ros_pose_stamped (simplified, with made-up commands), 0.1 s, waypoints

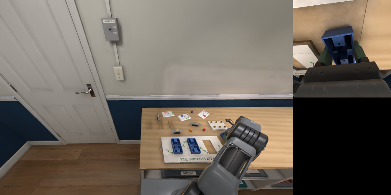R 439 -464 27, 0 1 -100, 11 -99 -1, 57. Base. Camera 27 167 731, 80 0 -60, 1 -100 0
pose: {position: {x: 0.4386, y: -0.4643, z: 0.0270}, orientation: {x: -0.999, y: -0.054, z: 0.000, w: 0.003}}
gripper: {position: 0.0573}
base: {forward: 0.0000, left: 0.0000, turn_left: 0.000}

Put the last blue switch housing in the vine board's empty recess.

pose: {position: {x: 0.4376, y: -0.4614, z: 0.0479}, orientation: {x: -0.999, y: -0.050, z: -0.005, w: 0.002}}
gripper: {position: 0.0474}
